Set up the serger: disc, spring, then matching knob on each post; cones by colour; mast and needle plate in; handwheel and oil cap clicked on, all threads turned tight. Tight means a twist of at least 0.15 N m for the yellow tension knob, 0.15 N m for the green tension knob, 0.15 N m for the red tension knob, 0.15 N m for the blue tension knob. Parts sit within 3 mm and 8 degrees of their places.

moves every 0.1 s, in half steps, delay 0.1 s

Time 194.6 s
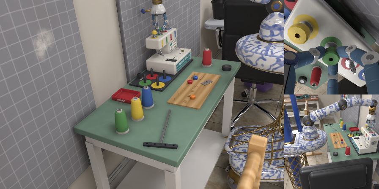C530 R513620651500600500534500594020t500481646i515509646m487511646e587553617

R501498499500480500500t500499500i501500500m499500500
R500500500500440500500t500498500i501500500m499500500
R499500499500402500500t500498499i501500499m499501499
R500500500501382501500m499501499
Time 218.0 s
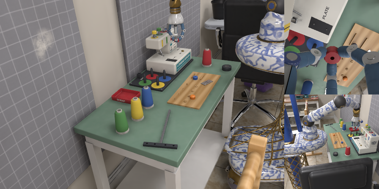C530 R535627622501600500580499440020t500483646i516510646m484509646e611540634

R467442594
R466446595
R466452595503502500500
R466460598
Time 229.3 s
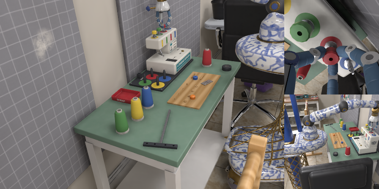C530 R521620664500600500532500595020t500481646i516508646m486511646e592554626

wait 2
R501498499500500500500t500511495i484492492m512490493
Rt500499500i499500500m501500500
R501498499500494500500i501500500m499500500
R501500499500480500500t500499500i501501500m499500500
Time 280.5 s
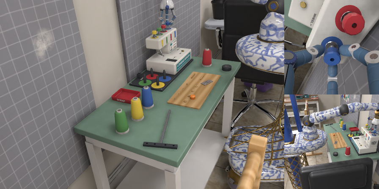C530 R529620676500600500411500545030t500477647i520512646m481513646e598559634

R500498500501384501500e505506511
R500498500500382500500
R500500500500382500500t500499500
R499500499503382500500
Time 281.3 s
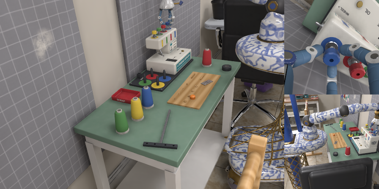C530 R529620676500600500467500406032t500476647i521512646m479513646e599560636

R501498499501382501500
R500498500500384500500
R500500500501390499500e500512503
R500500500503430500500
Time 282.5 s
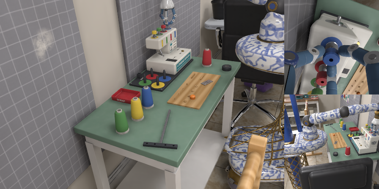C530 R529620677500600500570500429026t500479647i518510646m481511646e600562637

R499500499500596500500t500501499i499500500m501500500
R500500500500612500500t500510495i489494494m510493494
R500500500500616500500t500519491i478488486m520487487
R500500500500616500500t500523488i472484481m527483481
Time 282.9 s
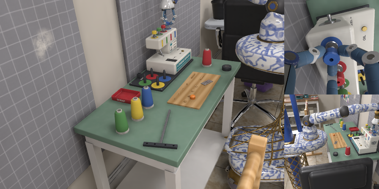C530 R529620676500600500518500402023t500481646i517509646m483511646e599561636

R500498500499616501500m525483482
R500498500499616501500e499500501
R501498501499616499500m524483483
R501498501499616499500
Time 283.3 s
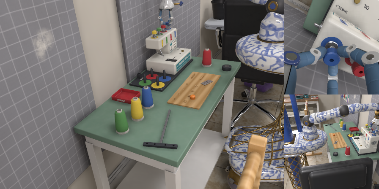C530 R529620676500600500439500421020t500482646i516509646m485511645e599560635

R500498500500616500500
R500498500499616501500
R501498501499616501500
R501498501500616500500
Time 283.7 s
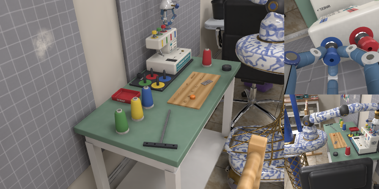C530 R529620676500600500400500493020t500482646i516509646m485511645e598559634

R501498501500616500500
R501498501500616500500e501498501
R501498501500616500500t500522488m523482483
R501498501500616500500
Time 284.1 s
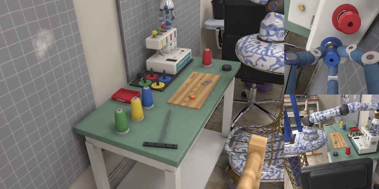C530 R529620676500600500435500576020t500482646i516509646m486511645e597558634

R501498501500616500500
R501498501499616501500
R501498501500608500500
R503498500500570500500
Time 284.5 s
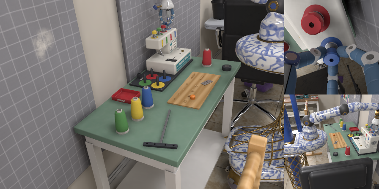C530 R528620676500600500503500600020t500482646i516509646m485511645e597558633

hold
hold
hold
R500498500500500500500
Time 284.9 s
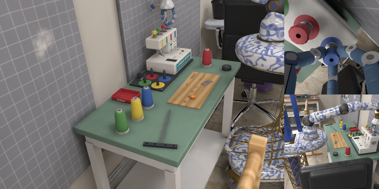C530 R528620676500600500534500594020t500482646i516509646m486511645e597557632

Ri473485481m522481483
hold
hold
R503498500500502500500t500514493i483490490m514488491
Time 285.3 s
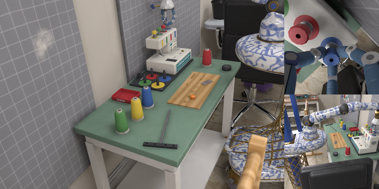C530 R528620676500600500534500594020t500482646i516509646m485510645e597557632

Rt500502499i497498499m503498499
R503498500501494499500t500499500i501500500m499500500
R503498500501478499500t500499500i501501500m499501500
R501500501500442500500t500499500m498501500
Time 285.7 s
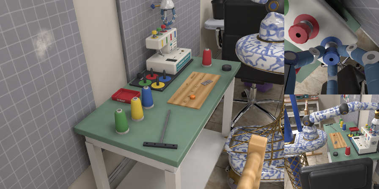C530 R529620676500600500532500595024t500480646i518510647m484511646e597557632

R500500500500406500500t500498500i501501500m498501500
R500500500500386500500i501500499
R501500499500382500500t500499499i501500499
R501500499500382500500i502501500
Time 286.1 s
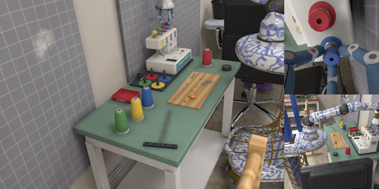C530 R529620677500600500465500594028t500478646i519511646m482512646e597558633

R500500500501382501500t500499500m498500500
R500500500501382501500
R500500500500382500500
R500500500501382499500t500499500e503514509
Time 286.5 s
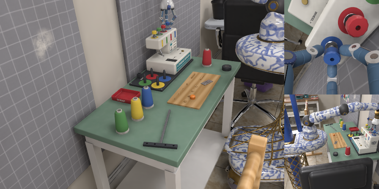C530 R529620677499600500407499536030t500477646i520512646m481512646e598557634

R500500500501382499500m499500501
R501498501500382500500
R501500499500382500500m499500501
R500500497501384501500
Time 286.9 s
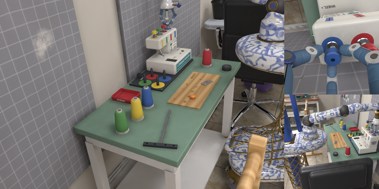C530 R529620677500600500412500453032t500476646i520512646m479512647e598560635

R500498500501384501500
R500498500500382500500
R500500500501382499500
R500500500503382500500
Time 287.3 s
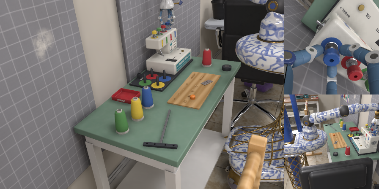C530 R529620676500600500477500403032t500476646i520512646m479512647e599560636

R500500500501382501500
R500500500500382500500
R500500500500390500500e503510506
R500498500500430500500
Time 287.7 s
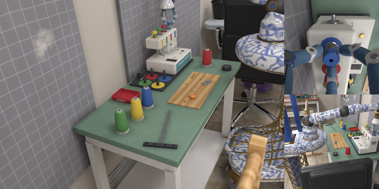C530 R529620676500600500558500418032t500476646i520512646m479512647e599561636

R500498500500472500500
hold
R500500500
Rt500502501i498499501m503498500
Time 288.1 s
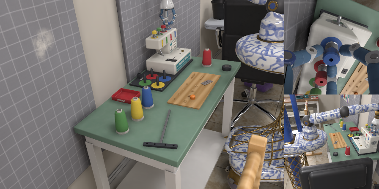C530 R529620676500600500574500433032t500476646i520512646m479512647e599562637

R500500500500504500500t500504501i497498501m505497500
R499500499500506500500t500504500i496498500
R500500500500514500500t500506500i495497500m505497500
R500500500500528500500t500501500i495497500m501499500
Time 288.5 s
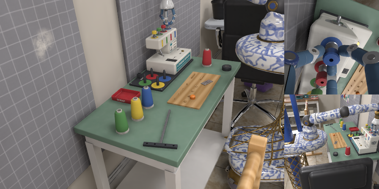C530 R529620676500600500572500430025t500479647i518510647m483510647e599562637

R500500500500564500500t500505498i493496497m507495497
R500500500500596500500t500514493i483491489m518488489
R500500500500612500500t500521489i474487482m526484482
R500498500500616500500t500522487i471485479m529482478
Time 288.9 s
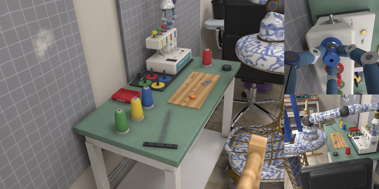C530 R529620676500600500528500404021t500481646i516508646m484510647e599561636

R500498500500616500500i472486480m528482479
R500498500500616500500t500521488e500500500
R501498501499616501500i471487481m527481480
R501498501499616501500
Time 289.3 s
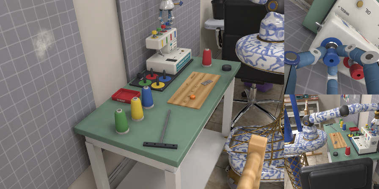C530 R529621676500600500447500415020t500482646i516507646m485511646e599560636

R501498501499616499500
R501498501499616499500
R501498501500616500500i471488481
R501498501500616500500
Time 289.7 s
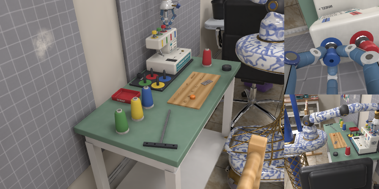C530 R529621676500600500402500482020t500482646i516508646m485511646e598559635

R501498501500616500500
R501498501500616500500
R503498503499616501500i470489481m527480480e497500500
R503498503499616501500
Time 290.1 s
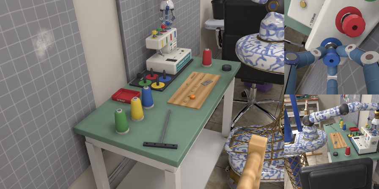C530 R528621676500600500421500561020t500482646i516508646m485510646e598557634

R503498503499616499500
R503498503499616499500
R504498502500616500500
R504498502500610500500
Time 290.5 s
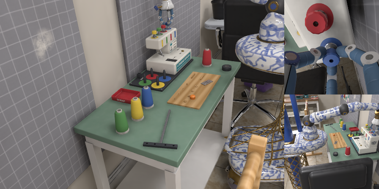C530 R528621676500600500503500600020t500482646i516508646m485510646e597557632

R504498502500570500500
R504498502500528500500
hold
Rt500521489i470490481
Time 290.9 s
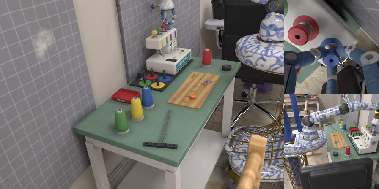C530 R528621676500600500534500594020t500482646i516508646m484510646e596557632

R501498499500500500500
hold
hold
hold
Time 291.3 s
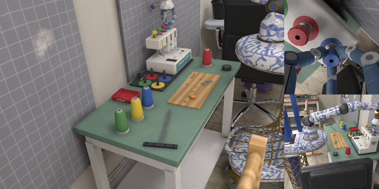C530 R528621676500600500535500594020t500482646i515509646m484510646e596557631

R501498499500500500500
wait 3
Rt500519490i472488481m526482481
R503498500t500509496i485495493m514490493
R504498502t500499500i500500501m501500500
R504498502500492500500i501501500m499500500
R503498500500478500500t500499500m499501500
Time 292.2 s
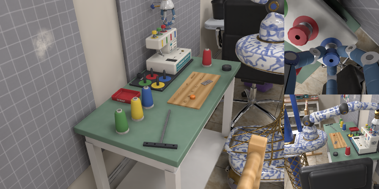C530 R528620676500600500535500594023t500480646i517509647m483510647e596557631

R503500500500442500500t500499499i501501499m498501499
R503500500500406500500t500498499i502502499m498502499
R501500499500386500500t500498499m498502499
R500500500500382500500m498501500
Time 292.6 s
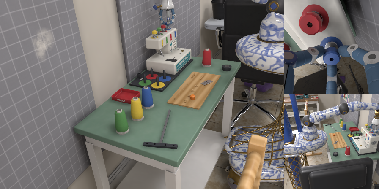C530 R529620677500600500486500599028t500478646i518511646m481512646e597556632

R500500500501382499500t500500501
R500500500501382499500t500501500
R500498500500382500500t500500501i501500500
R500498500500382500500t500499500m499500500
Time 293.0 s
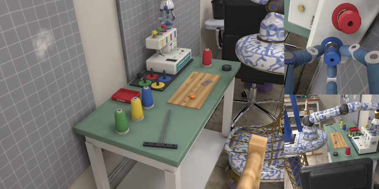C530 R529620676500600500411500545030t500478646i519512646m480512646e597558633

R500500500500382500500t500498501i502500501
R501500499500382500500e507508510
R500500500501382501500
R500500500501382501500
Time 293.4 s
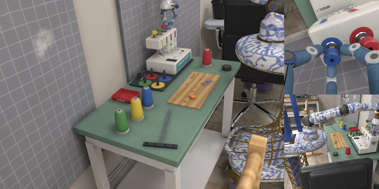C530 R529621676500600500404500473032t500476647i521512647m479512646e598559634

R500498500503382500500
R499500499501384499500
R500500500501384499500
R499500499500382500500
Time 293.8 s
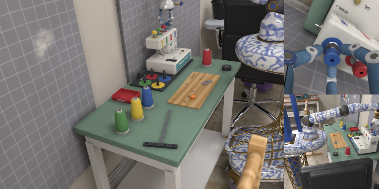C530 R529621677500600500457500410033t500476647i521512647m479512646e599559635

R500498500500382500500
R500500500500382500500
R500500500501382501500e505506509
R500500500501390501500
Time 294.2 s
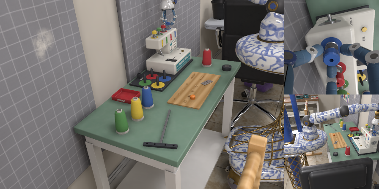C530 R529621676500600500540500408033t500476647i521512647m479512646e598561635

R503498500500430500500
R500498500500472500500
R500500500
hold
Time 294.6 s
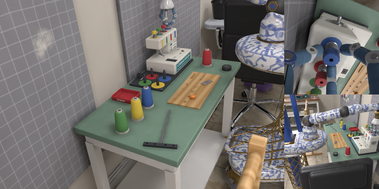C530 R529620676500600500574500433033t500476647i521512647m479512646e599561636

Rt500503500i497499500m502499501
R500500500500504500500t500506500i495497500m503498501
R500500500500506500500i495497500m504498500
R500500500500514500500t500506500i495497500m505497500
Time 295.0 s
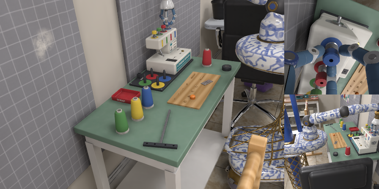C530 R529621677500600500573500431027t500479647i518510647m481511647e599561636

R501498499500530500500t500500499i495497499m501499499
R501500499500564500500t500506497i493497497m506496497
R500500500500596500500t500515493i483491490m517490491
R500498500500612500500t500523489i475487483m525485484
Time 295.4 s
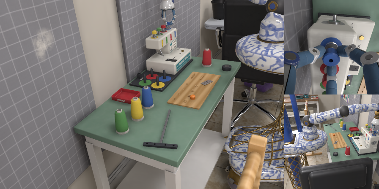C530 R529621676500600500546500411023t500480647i516509647m482510647e599561636

R500498500500614500500t500525486i472484479m528483480
R500498500499616499500
R501498499497616500500t500523487m528484481e499502499
R501498499499616501500
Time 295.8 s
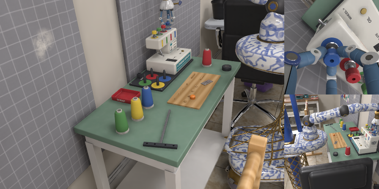C530 R529621677500600500466500406020t500482646i515509646m484509646e598560635

R500498500500616500500
R500498500500616500500
R500498500500616500500
R500498500499616501500
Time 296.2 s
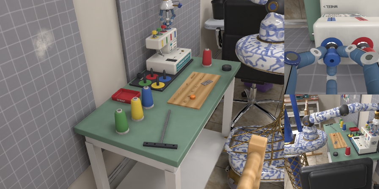C530 R529621676500600500407500462020t500483646i516509646m484509646e598559634

R500498500499616501500
R500498500500616500500e499500499
R500498500499616499500
R501498501499616501500
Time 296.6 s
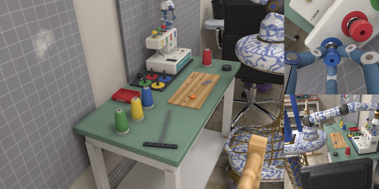C530 R529621676500600500410500544020t500482646i516509646m484510646e598558633

R501498501500616500500
R501498501500616500500
R501498501500616500500
R501498501500616500500
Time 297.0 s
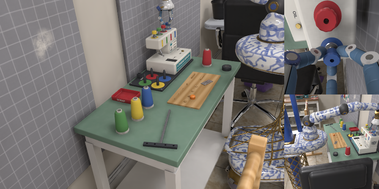C530 R529621676500600500472500596020t500482646i516508646m484510646e597558632

R501498501500608500500
R501498501500570500500
hold
R501498501500504500500
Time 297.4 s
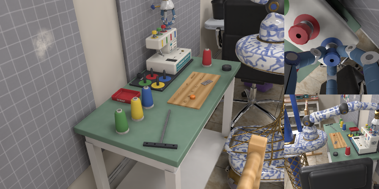C530 R528621676500600500533500594020t500482646i516508646m484509646e596557631

hold
Rt500517491i477488485m520488487
R501498501500502500500t500506497i492495496m507496496
Rt500499500i501500500m500501500
R501498501500494500500i501501500m499501500
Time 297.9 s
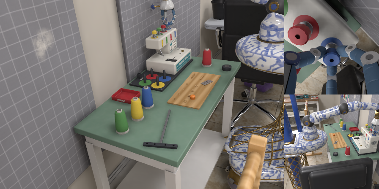C530 R529621676500600500535500594021t500481646i516508647m484509646e596557631

R501498501500478500500t500499500i501501500m499501500
R500500500500442500500t500499500i501501500m499501500
R501500499500404500500t500497499i503502499m497502499e507502510
R501500499500386500500m497501500
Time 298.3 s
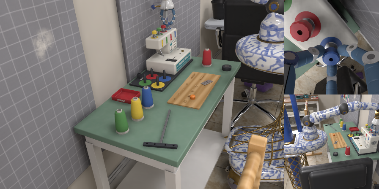C530 R529621677500600500516500599026t500479647i518509647m482511646e596557631

R500500500501382501500m499501500
R500500500501382501500i501501500
R500498500500382500500m499500500
R500498500501384499500
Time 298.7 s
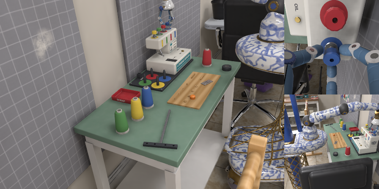C530 R529621676500600500437500578031t500476646i521511646m480512646e598557633

R500500500501382499500
R501500499500382500500
R500500500500382500500e508510509
R500500500501382501500
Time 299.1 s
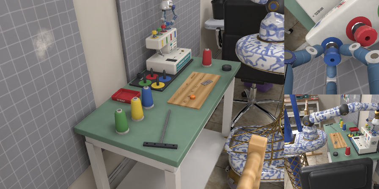C530 R529621676500600500400500505032t500476646i521511646m479512646e598558634

R500500500501382501500
R500498500500382500500
R500500500501382499500
R499500499501384499500
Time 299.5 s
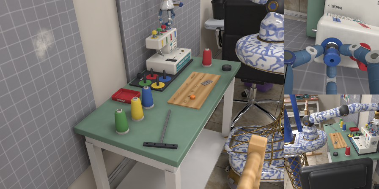C530 R529621677500600500431500428032t500476646i521511646m479512646e599560635

R501500499501384501500
R500500500501382501500
R500498500500382500500
R500500500501382499500
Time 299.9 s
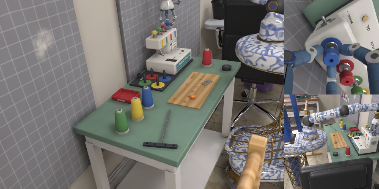C530 R529621676500600500509500400032t500476646i521511646m479512646e599560636

R500500500501390501500
R500500500501430501500m500502501e504506507
R500498500500472500500
hold
